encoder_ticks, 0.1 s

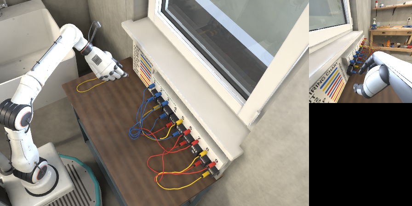R joints -35 7 82 -86 109 105, 634 139 227, 61 -3 -79, -5 -100 1, 22, tips 21 36 176, 22 97 178, 9 62 105, -14 57 94, -30 56 85. Torso joints 179. Base. Camera 226 -631 1248, 35 43 -83, 83 -56 7
1653,2131,2978,1070,3285,3248,22,21,36,176,22,97,178,9,62,105,-14,57,94,-30,56,85,179,0,0,2048

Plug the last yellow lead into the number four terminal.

1602,2183,2912,1041,3347,3236,23,21,36,176,22,97,178,8,62,105,-14,57,94,-30,55,85,179,0,0,2048
